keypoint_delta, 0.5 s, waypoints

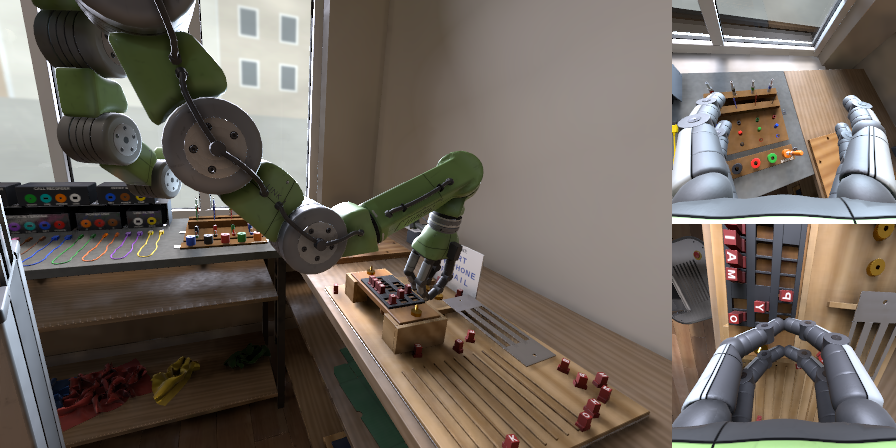R 205 310 611, -8 98 15, 88 0 47, 0, tips 18 -6 147, 18 7 146, -18 6 147, -18 -6 147. L -396 73 1200, 10 62 78, 96 -26 8, 126, tips 18 74 147, 18 -74 147, -18 -74 147, -18 74 147. Base. Camera 425, 1 27 96, 100 -5 0

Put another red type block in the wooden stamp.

R496488481482500493521500510t500487500i500513500m500515499r500485499 L500500500 B500500500
